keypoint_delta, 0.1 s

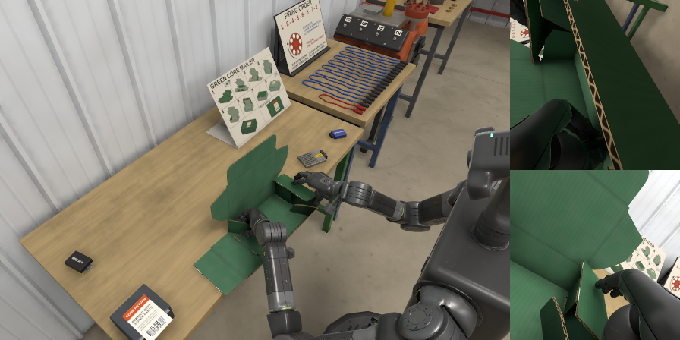R 174 920 794, -32 91 28, -59 -42 69, 96, tips 22 -10 123, 21 105 124, 4 106 125, -13 107 122, -28 104 102. L -37 976 679, -65 74 16, -34 -9 -94, 0, tips 15 -37 124, 21 -50 125, 5 -48 124, -12 -44 120, -27 -48 109. Base. Camera 1796, 0 71 71, 100 0 0

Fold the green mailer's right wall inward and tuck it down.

R534493510480497476484501482t496502501i500501499m500500500l500500499 L503512500502502498502502498t506460477i497524488m500508495r501502499l500500499 B500500500
